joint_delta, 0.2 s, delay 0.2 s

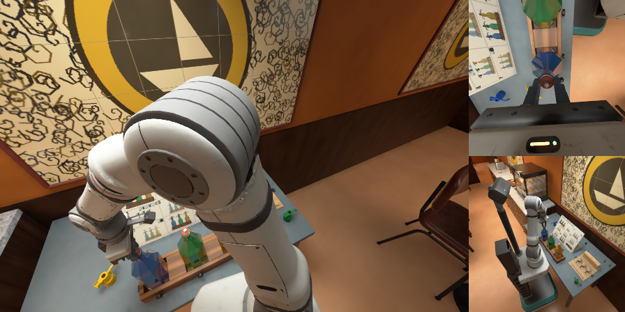R joints -57 15 121 0 43 138, 291 358 1019, 1 1 -100, -99 -16 -1, 26. Torso joints 538. Base. Camera 4 126 1578, 73 -21 -65, -28 -96 0

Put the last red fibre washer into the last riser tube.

R500500500500501500515 B500500500
